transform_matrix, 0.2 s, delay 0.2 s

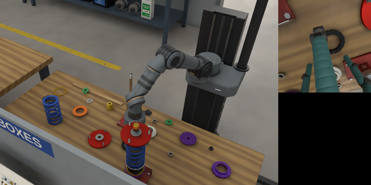R 605 -161 33, 0 0 -100, 38 -93 0, 112. Base. Camera 1413 295 1159, -67 -36 -65, -49 87 2
matrix: 0.926 0.378 -0.005 0.605 0.378 -0.926 0.001 -0.161 -0.004 -0.003 -1.000 0.033; gripper: 0.112
base: 0.000 0.000 0.000

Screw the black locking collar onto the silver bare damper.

matrix: 0.934 0.358 0.005 0.606 0.358 -0.934 -0.001 -0.162 0.005 0.003 -1.000 0.014; gripper: 0.089
